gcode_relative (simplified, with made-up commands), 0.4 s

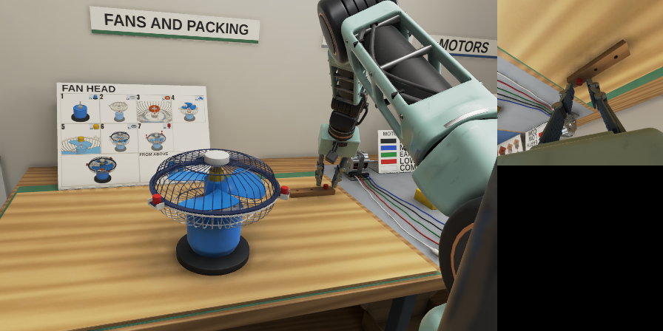R 758 -94 55, 43 -8 -90, 20 98 0, 32. Base. Camera -163 246 447, 93 -11 -36, -9 -99 7

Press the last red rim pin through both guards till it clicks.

G91 G1 X1.0 Y0.2 Z-1.9 A0.0 B0.0 C0.0 S0.0
